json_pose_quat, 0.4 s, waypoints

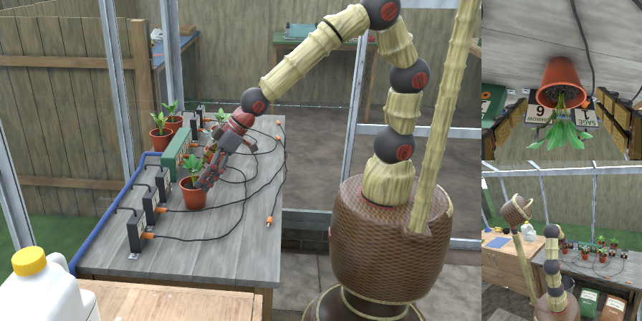R 623 212 100, 56 19 -80, -32 95 0, 108. Base. Camera 343 1242 691, 13 -88 -45, -99 -15 0
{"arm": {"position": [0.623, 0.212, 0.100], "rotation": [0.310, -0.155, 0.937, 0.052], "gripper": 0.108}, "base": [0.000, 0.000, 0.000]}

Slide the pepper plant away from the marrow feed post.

{"arm": {"position": [0.645, 0.219, 0.068], "rotation": [0.310, -0.154, 0.937, 0.055], "gripper": 0.100}}
